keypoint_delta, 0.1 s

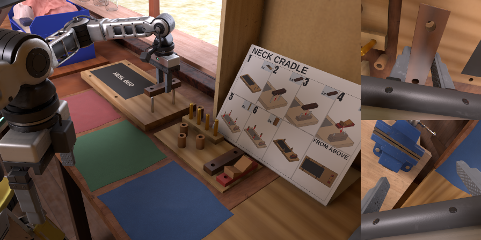R -191 362 358, 0 100 0, 8 0 100, 110. L -49 515 972, 0 100 0, -62 0 79, 33. Base. Camera 1517, 1 56 83, 100 -1 0

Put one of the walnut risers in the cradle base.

R500500500 L500507500520500474480500526 B500500500
